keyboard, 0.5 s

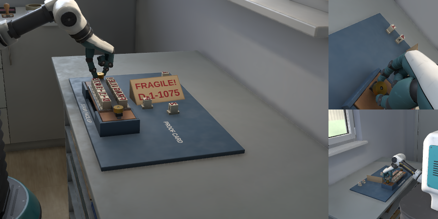R -180 463 1295, 0 100 1, 84 0 55, 9, tips 9 31 124, 20 64 125, 7 44 69, -10 42 62, -22 41 56. Base. Camera 548, 2 41 91, 100 -5 0

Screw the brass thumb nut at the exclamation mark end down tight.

> z7 thumb -2 -15 3 index -3 14 3
